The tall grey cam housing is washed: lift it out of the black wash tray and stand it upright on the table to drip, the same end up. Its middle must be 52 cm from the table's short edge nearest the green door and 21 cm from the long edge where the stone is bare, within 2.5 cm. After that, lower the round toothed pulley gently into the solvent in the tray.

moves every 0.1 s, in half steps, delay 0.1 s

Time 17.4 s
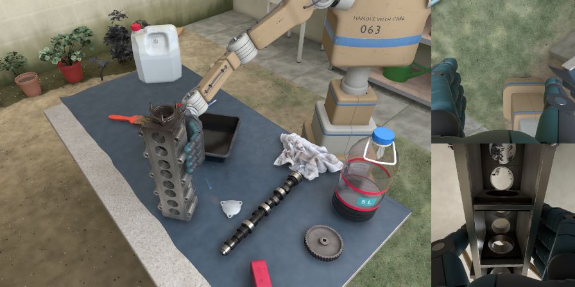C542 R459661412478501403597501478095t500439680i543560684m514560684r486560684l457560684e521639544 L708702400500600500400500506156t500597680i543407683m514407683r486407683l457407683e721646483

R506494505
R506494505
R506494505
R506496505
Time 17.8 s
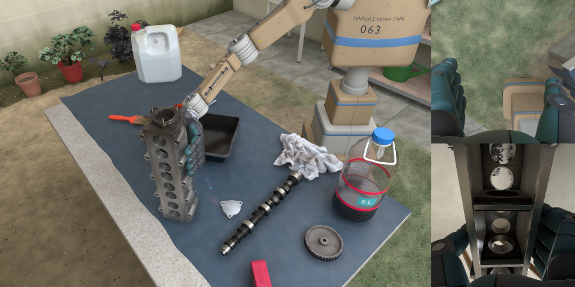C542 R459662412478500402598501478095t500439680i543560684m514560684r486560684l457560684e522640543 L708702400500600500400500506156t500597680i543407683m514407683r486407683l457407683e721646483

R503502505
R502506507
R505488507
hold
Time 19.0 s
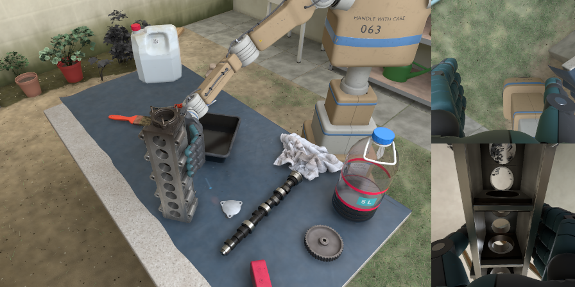C542 R459663412478500402598501478096t500439680i543560684m514560684r486560684l457560684e522640542 L708702401500600500400500506156t500597680i543407683m514407683r486407683l457407683e721646483

R504504508t500499500i500501500m500501500r500501500l500501500
Rt500499500i500502500m500502500r500502500l500502500
Rt500499500i500503500m500502500r500503500l500503500
Rt500494500i500506500m500506500r500506500l500506500
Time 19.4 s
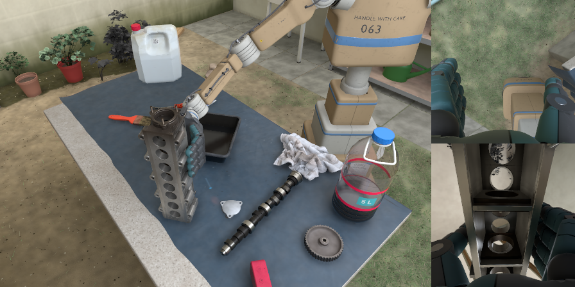C542 R460663412478500402598501478101t500435679i543562684m514562684r486562684l457562684e522640541 L708702401500600500400500506156t500597680i543407683m514407683r486407683l457407683e721645483

Rt500488501i500513500m500511500r500512500l500511500
Rt500481500i500518499m500515500r500515500l500515500
Rt500481500i500514500m500513500r500513500l500513500
Rt500484500i500515500m500515500r500514500l500515500
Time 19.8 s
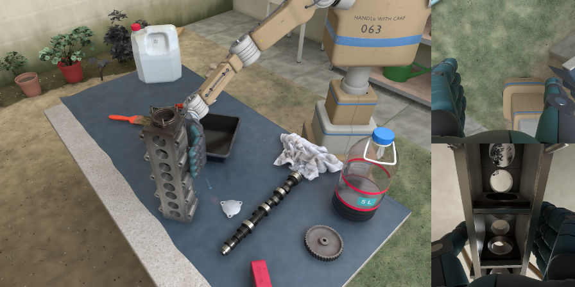C542 R460664412478500402598502478121t500426680i543573684m514573684r486573684l457573684e523640541 L708702400500600500400500506156t500597680i543407683m514407683r486407683l457407683e720645483

Ri500509499m500509499l500509499
hold
Rr500501500
hold
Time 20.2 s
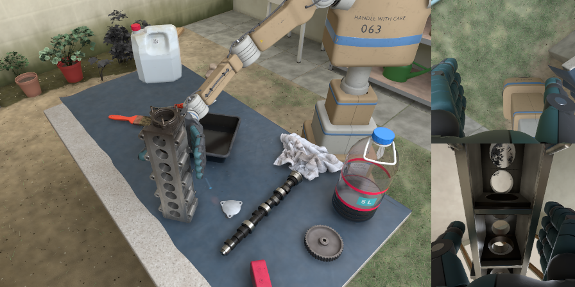C542 R459664412478500402597502478150t500411680i543586684m514586684r486586684l457586684e523640541 L708702401500600500400500506156t500597680i543407683m514407683r486407683l457407683e720645483

hold
R505492517
R507492533
R512492553
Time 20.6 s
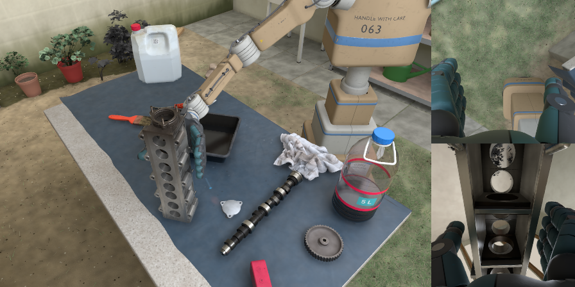C542 R460664414478501403597502478150t500410680i543586683m514586683r486586683l457586683e521640546 L708702400500600500400500506156t500597680i543407683m514407683r486407683l457407683e720645483

R517494565
R522494569
R523496567
R529502566500498500500
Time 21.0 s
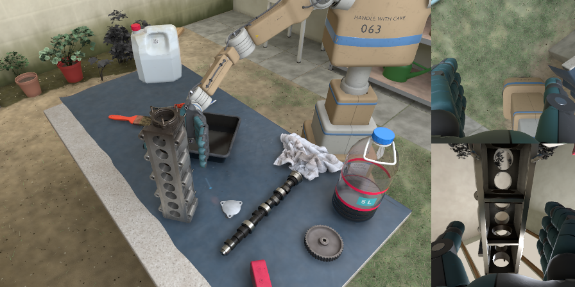C542 R463664427477501403597502477150t500410680i543586683m514586683r486586683l457586683e518637563 L708702401500600500400500505156t500597680i543407683m514407683r486407683l457407683e721645483

R539510567502496497500
R554520558507494495500
R568528546509492495500t500503500i500497500m500497500r500497500l500497500
R580532531513492493500t500506500i500495500m500495500r500495500l500495500
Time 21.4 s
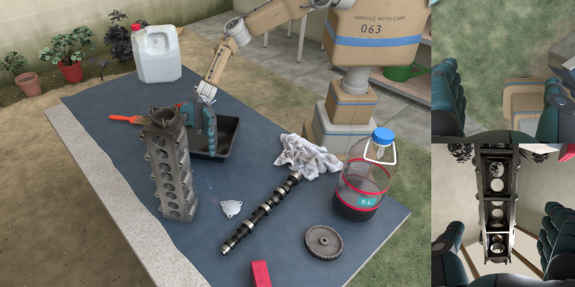C542 R471668440480506402598500480150t500410680i543586683m514586683r486586683l457586683e517633577 L708702401500600500400500506156t500597680i543407683m514407683r486407683l457407683e720645483

R586530517515490491500i500495500m500495500r500495500l500495500
R590526502516490492500t500505500i500495500m500495500r500495500l500495500
R586522494516490492500t500505500i500495500m500495500r500495500l500495500
R573512492513490493500t500501500i500499500m500499500r500499500l500499500
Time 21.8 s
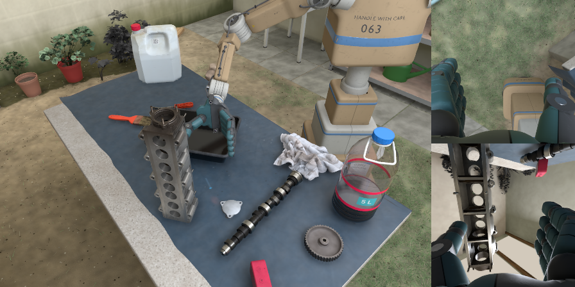C542 R489676442487517402599496486137t500416680i543580684m514580684r486580684l457580684e518634581 L708702401500600500400500506156t500597680i543407683m514407683r486407683l457407683e720645483

R556504491512494494500t500507502i500497501m500497501r500497501l500497501
R547500492510496497500t500502500i500498500m500498500r500498500l500498500
R549500490510496497500t500505501
R562504480514494496500t500510502i500496501m500496501r500496501l500496501
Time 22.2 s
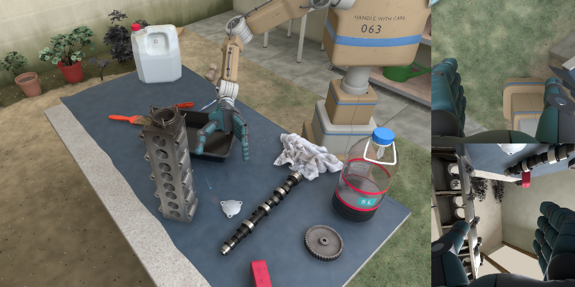C542 R499680439491526404599494489130t500420681i543576684m514576684r486576684l457576684e519637580 L708702401500600500400500506156t500597680i543407683m514407683r486407683l457407683e720645483

R573508466517492495500t500499499i500500499m500500499r500500499l500500499
R579510455518492494500t500498499i500501500m500501500r500501500l500501500
R574510449519494495500
R570510444518494496500i500501500m500501500r500501500l500501500
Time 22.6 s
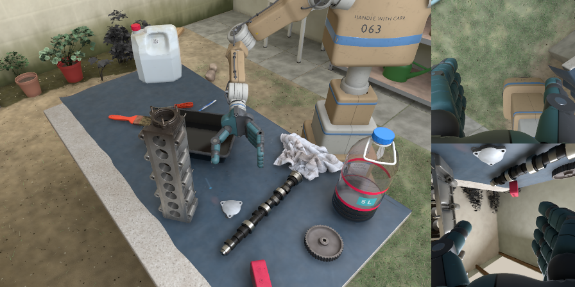C542 R514684430497537407599491493128t500422681i543576684m514576684r486576684l457576684e524646571 L708702401500600500400500505156t500597680i543407683m514407683r486407683l457407683e720645483

R567510441518494496500
R563510440519494495500
R563510440519494495500
R564510439517496495500
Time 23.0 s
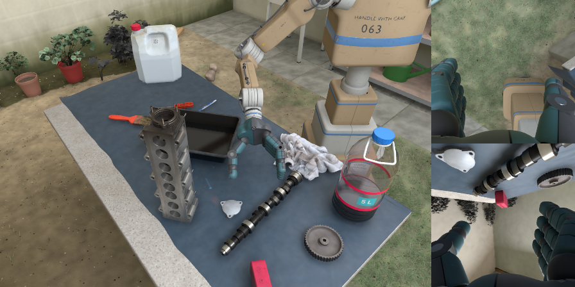C542 R528688416502550413599489496129t500421681i543576684m514576684r486576684l457576684e532655554 L708702400500600500400500505156t500597680i543407683m514407683r486407683l457407683e720645483

R563510437517496495500
R563510437518494496500
R563510440518494496500
R564510441518496496500
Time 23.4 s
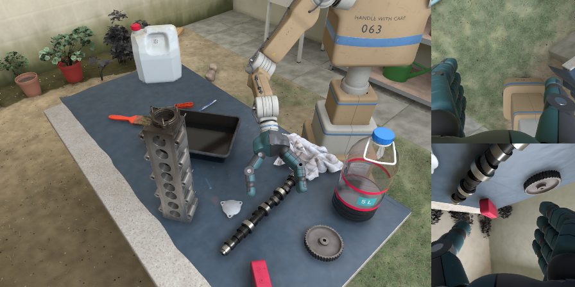C542 R542692402507561421599486498130t500421681i543576684m514576684r486576684l457576684e543660534 L708702400500600500400500505156t500597680i543407683m514407683r486407683l457407683e720646483

R566510440519496495500
R567508441519496495500
R570508444518494496500
R571508449518494496500
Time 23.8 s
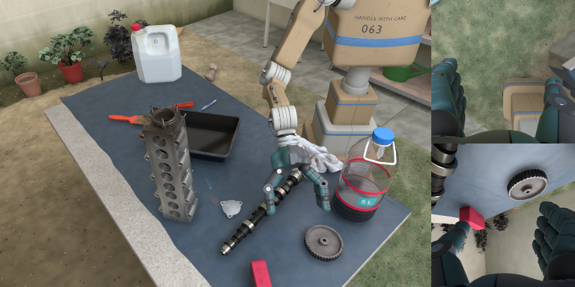C542 R556695388512571431599483499130t500421681i543576684m514576684r486576684l457576684e556657514 L708702400500600500400500505156t500597680i543407683m514407683r486407683l457407683e720646483

R570506454517496498500
R560502463514496498500
R546500478511496499500
R525498491
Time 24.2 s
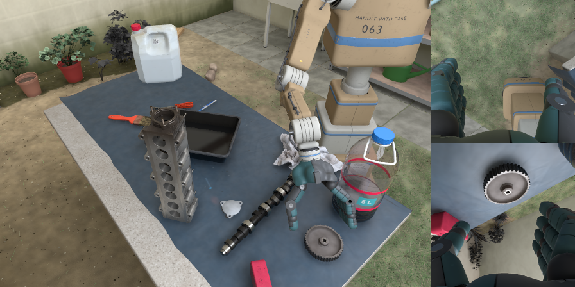C542 R570698378516579440598482501130t500421681i543576684m514576684r486576684l457576684e566651500 L708702400500600500400500505156t500597680i543407683m514407683r486407683l457407683e720646483

hold
hold
hold
hold
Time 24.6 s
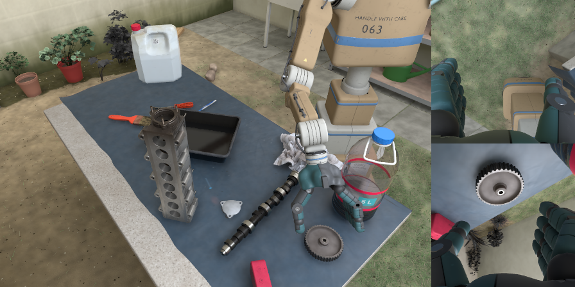C542 R572698377516580442598481501130t500421681i543576684m514576684r486576684l457576684e567651499 L708702401500600500400500505156t500597680i543407683m514407683r486407683l457407683e720646483

hold
R502494504
R501490506
hold
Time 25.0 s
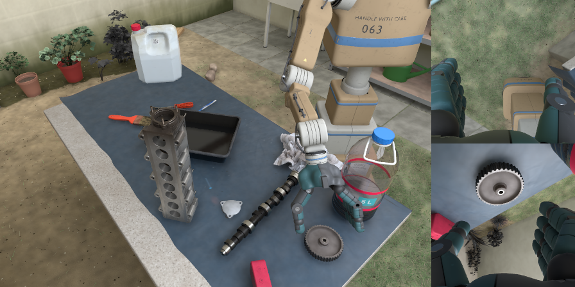C542 R572698378516580442598481502130t500421681i543576684m514576684r486576684l457576684e567651500 L708702400500600500400500505156t500597680i543407683m514407683r486407683l457407683e720646483

hold
hold
hold
R507508498
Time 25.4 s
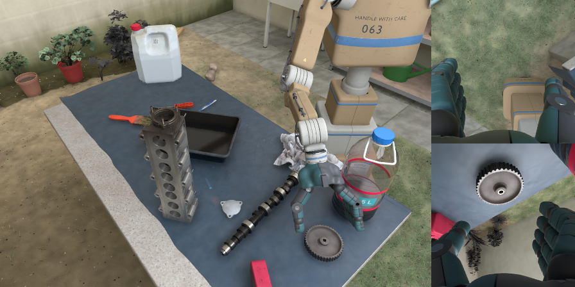C542 R572697378516579441598481501130t500421681i543576684m514576684r486576684l457576684e566651500 L708702400500600500400500506156t500597680i543407683m514407683r486407683l457407683e720646483

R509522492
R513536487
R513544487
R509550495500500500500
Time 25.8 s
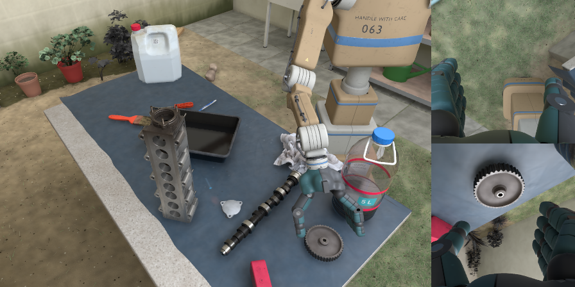C542 R574704375516580442598481502130t500421681i543576684m514576684r486576684l457576684e570649497 L708702400500600500400500505156t500597680i543407683m514407683r486407683l457407683e720646483

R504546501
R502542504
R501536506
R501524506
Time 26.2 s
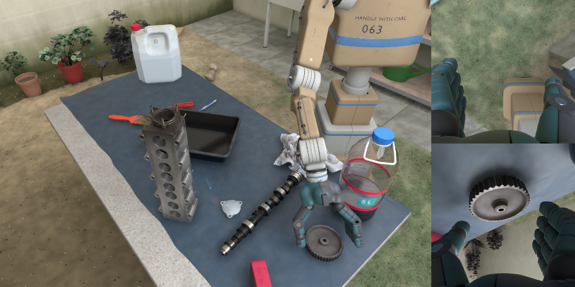C542 R575715374517580442598481502130t500421681i543576684m514576684r486576684l457576684e573648495 L708702400500600500400500506156t500597680i543407683m514407683r486407683l457407683e720646483

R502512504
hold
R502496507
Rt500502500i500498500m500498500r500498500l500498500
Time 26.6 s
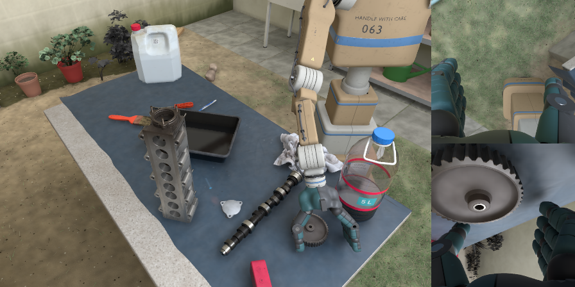C542 R575719374516580442598481502130t500421681i543576684m514576684r486576684l457576684e573648494 L708702400500600500400500505156t500597680i543407683m514407683r486407683l457407683e720646483

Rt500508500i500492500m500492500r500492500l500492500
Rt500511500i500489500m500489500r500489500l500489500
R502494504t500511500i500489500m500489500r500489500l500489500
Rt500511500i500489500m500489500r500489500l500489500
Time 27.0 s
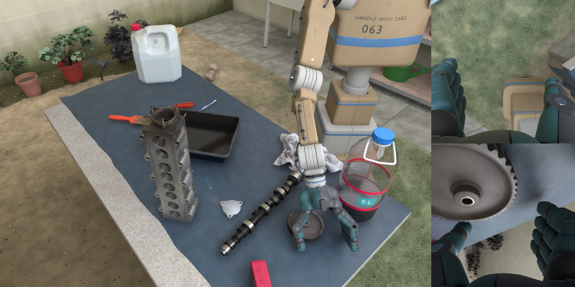C542 R575719374516580442598481502115t500428681i543568684m514568684r486568684l457568684e573648494 L708702400500600500400500505156t500597680i543407683m514407683r486407683l457407683e720646483

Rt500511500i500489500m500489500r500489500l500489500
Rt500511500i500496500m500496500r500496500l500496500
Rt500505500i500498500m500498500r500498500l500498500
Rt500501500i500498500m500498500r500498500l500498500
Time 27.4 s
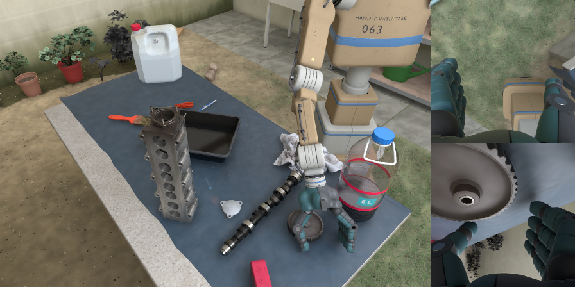C542 R575719374516580442598481502094t500439681i543558684m514558684r486558684l457558684e573648494 L708702400500600500400500505156t500597680i543407683m514407683r486407683l457407683e720646483

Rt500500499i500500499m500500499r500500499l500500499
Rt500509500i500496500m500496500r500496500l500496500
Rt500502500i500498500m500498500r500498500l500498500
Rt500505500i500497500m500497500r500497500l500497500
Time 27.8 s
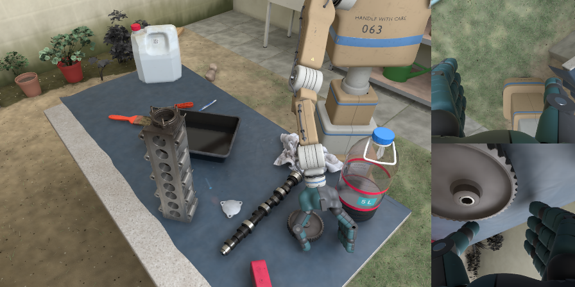C542 R575719374516580442598481502089t500442680i543556683m514556683r486556683l457556683e573648494 L708702400500600500400500505156t500597680i543407683m514407683r486407683l457407683e720646483

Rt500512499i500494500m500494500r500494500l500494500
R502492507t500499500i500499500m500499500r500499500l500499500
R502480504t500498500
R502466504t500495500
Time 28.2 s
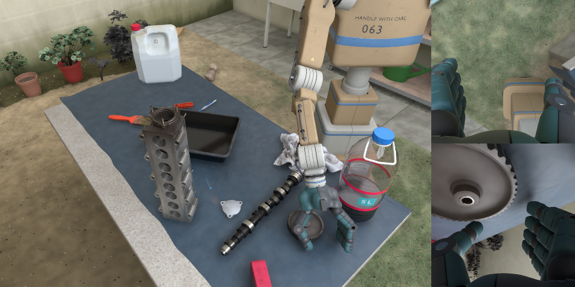C542 R575719374516580442598481502079t500448680i543553683m514553683r486553683l457553683e573648495 L708702400500600500400500505156t500597680i543407683m514407683r486407683l457407683e720646483

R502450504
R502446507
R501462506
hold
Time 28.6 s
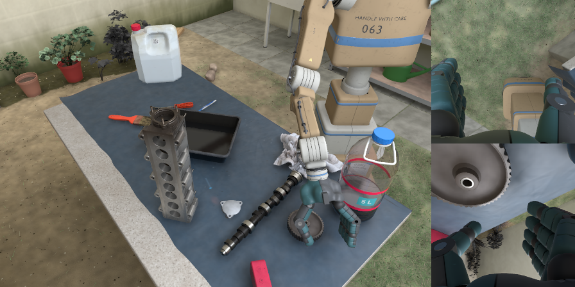C542 R575709374516579442598481502085t500443680i543554683m514554683r486554683l457554683e571649496 L708702401500600500400500506156t500597680i543407683m514407683r486407683l457407683e720646483

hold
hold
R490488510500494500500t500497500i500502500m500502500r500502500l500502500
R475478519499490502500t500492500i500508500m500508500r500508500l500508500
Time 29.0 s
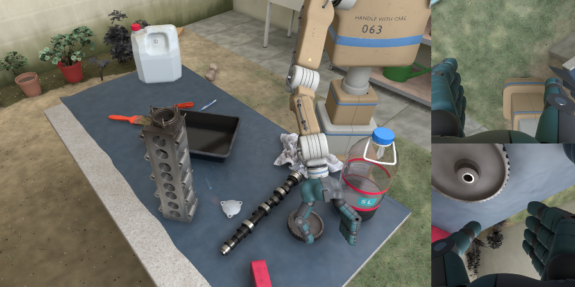C542 R575709374517580442598481502085t500443680i543554683m514554683r486554683l457554683e570649496 L708702400500600500400500506156t500597680i543407683m514407683r486407683l457407683e720646483

R454468532499484502500t500486500i500513500m500513500r500513500l500513500
R446462546500476500500t500482500i500517500m500517500r500517500l500517500
R456462565500472500500t500483500i500516500m500516500r500516500l500516500
R477466574500474500500
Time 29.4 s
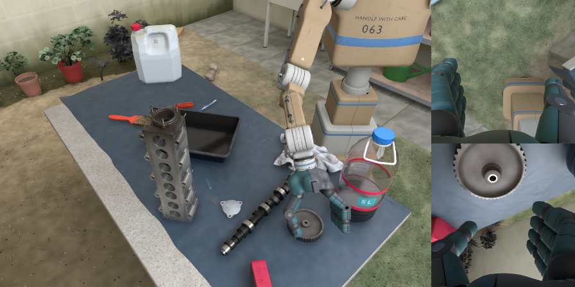C542 R565702382524580444597482516113t500430681i543569684m514569684r486569684l457569684e558650503 L708702401500600500400500505156t500597680i543407683m514407683r486407683l457407683e720646483

R492476565501480498500i500505500m500505500r500505500l500505500
R499482543500486497500
R503492522
R504496508
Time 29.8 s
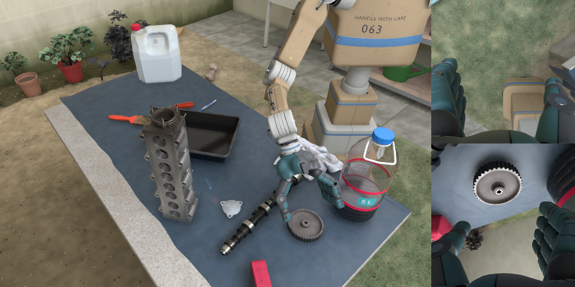C542 R563698394532579448594481529128t500422681i543576684m514576684r486576684l457576684e552652511 L708702401500600500400500505156t500597680i543407683m514407683r486407683l457407683e720646483

hold
hold
R504512495
R507530488502500501500
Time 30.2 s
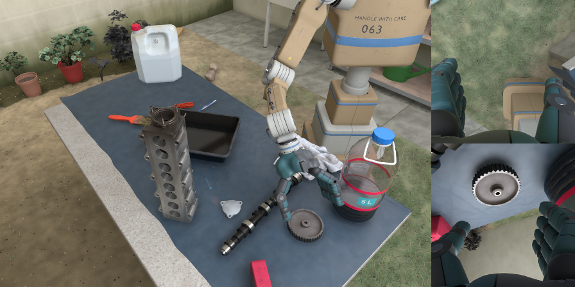C542 R563698394532579448594481529129t500421681i543576684m514576684r486576684l457576684e553652510 L708702400500600500400500506156t500597680i543407683m514407683r486407683l457407683e720646483

R510548487
R509556489
R502560497500502500500
R502548501
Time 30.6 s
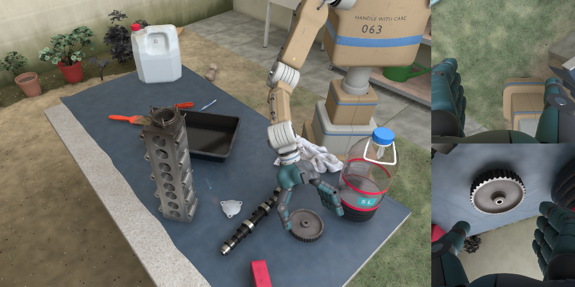C542 R565710391533580449594480529129t500421681i543576684m514576684r486576684l457576684e558652506 L708702400500600500400500505156t500597680i543407683m514407683r486407683l457407683e720646483

R500534503
R502522504
hold
R502498504
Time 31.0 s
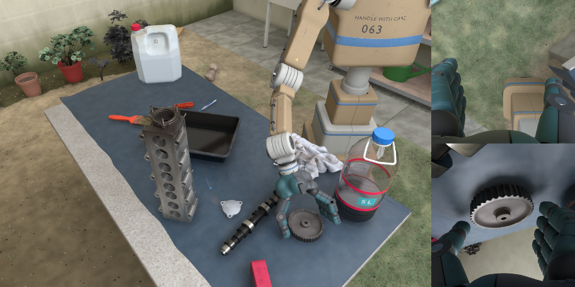C542 R564718391532580449594480529129t500421681i543576684m514576684r486576684l457576684e559653506 L708702401500600500400500505156t500597680i543407683m514407683r486407683l457407683e720646483

hold
Rt500502500i500498500m500498500r500498500l500498500
Rt500508500i500492500m500492500r500492500l500492500
Rt500511500i500489500m500489500r500489500l500489500
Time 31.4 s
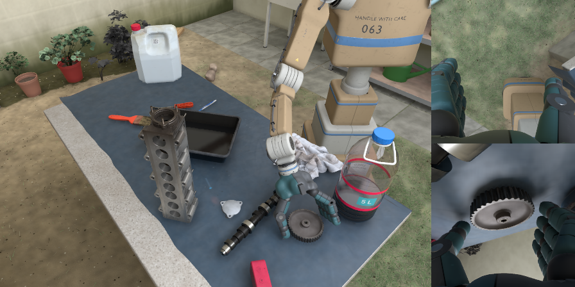C542 R564718391532580449594481529127t500422681i543575684m514575684r486575684l457575684e559653506 L708702400500600500400500505156t500597680i543407683m514407683r486407683l457407683e720646483

Rt500511500i500489500m500489500r500489500l500489500
Rt500511500i500489500m500489500r500489500l500489500
Rt500511500i500489500m500489500r500489500l500489500
Rt500500499i500501500m500501500r500501500l500501500
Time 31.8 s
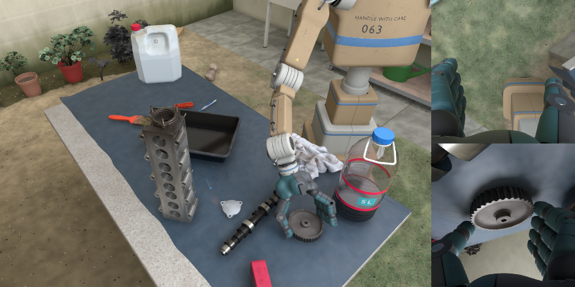C542 R564718391532580449594480529105t500432680i543563684m514563684r486563684l457563684e559653506 L708702400500600500400500505156t500597680i543407683m514407683r486407683l457407683e720646483

Rt500508501i500499500m500499500r500499500l500499500
Rt500518500i500496500m500495500r500495500l500495500
Rt500525500i500492500m500491500r500491500l500491500
R503492502i500491500
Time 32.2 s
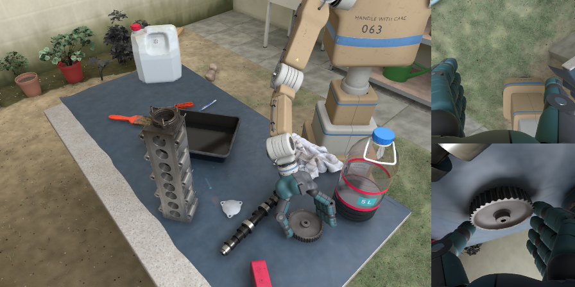C542 R564718391532580449594480529103t500434680i543563684m514563684r486563684l457563684e559653506 L708702400500600500400500505156t500597680i543407683m514407683r486407683l457407683e720646483

R503480502t500524499i500489500m500489500r500489500l500489500
R503466502
R503446502
R503438505
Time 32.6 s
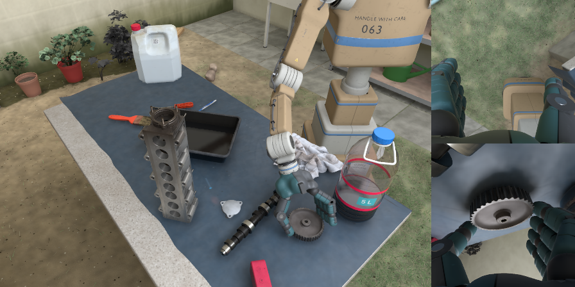C542 R564715391532580449594480528102t500435680i543563684m514563684r486563684l457563684e558653507 L708702400500600500400500506156t500597680i543407683m514407683r486407683l457407683e720646483

R502454504
R500480503
hold
hold
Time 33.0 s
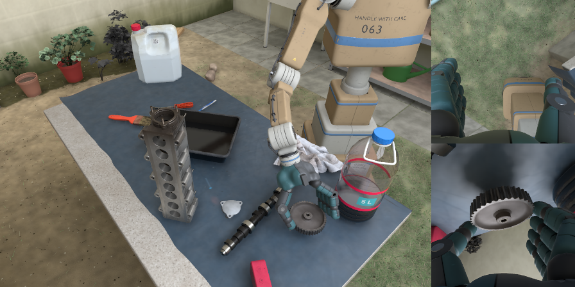C542 R564708391532580449594481529102t500435680i543563684m514563684r486563684l457563684e557652507 L708702401500600500400500505156t500597680i543407683m514407683r486407683l457407683e720646483

R502492504
hold
R501478506
R497454510
